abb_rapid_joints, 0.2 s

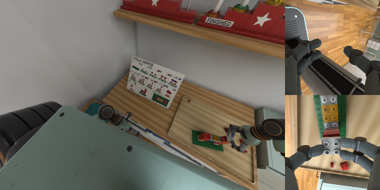R joints -5 52 118 54 -103 15, 382 -394 148, 0 0 -100, 99 14 0, 25, tips 0 -23 130, 12 19 131, -12 19 131. L joints -38 15 139 59 -94 103, 192 93 131, -10 -72 -68, -3 -68 73, 39, tips 0 29 146, 12 -28 147, -12 -28 147. Torso joints 780. Base. Camera 115 26 728, 50 21 -84, 39 -92 0
T_ROB_R: MoveAbsJ [-4.6,52.3,118.5,53.9,-102.7,14.8], vmax, fine, tool0;
T_ROB_R: g_MoveTo 24.9;
T_ROB_R: Set_thumb [0.0,-22.8,130.5];
T_ROB_R: Set_index [11.5,19.1,130.9];
T_ROB_R: Set_middle [-11.5,19.2,130.7];
T_ROB_L: MoveAbsJ [-37.9,14.6,138.9,58.6,-94.1,102.9], vmax, fine, tool0;
T_ROB_L: g_MoveTo 39.4;
T_ROB_L: Set_thumb [0.0,29.0,145.6];
T_ROB_L: Set_index [11.5,-27.6,146.6];
T_ROB_L: Set_middle [-11.5,-27.6,146.6];
Set_torso [779.6];
Set_base [0.0,0.0,0.0];

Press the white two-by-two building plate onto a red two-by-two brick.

T_ROB_R: MoveAbsJ [-4.3,51.2,118.0,52.8,-103.4,13.3], vmax, fine, tool0;
T_ROB_R: g_MoveTo 10.4;
T_ROB_R: Set_thumb [0.0,-15.0,126.9];
T_ROB_R: Set_index [11.5,12.0,127.9];
T_ROB_R: Set_middle [-11.5,14.2,128.7];
T_ROB_L: g_MoveTo 39.2;
T_ROB_L: Set_thumb [0.0,28.9,145.9];
T_ROB_L: Set_index [11.5,-28.0,145.8];
T_ROB_L: Set_middle [-11.5,-28.0,145.8];
Set_base [-0.1,-0.1,0.0];
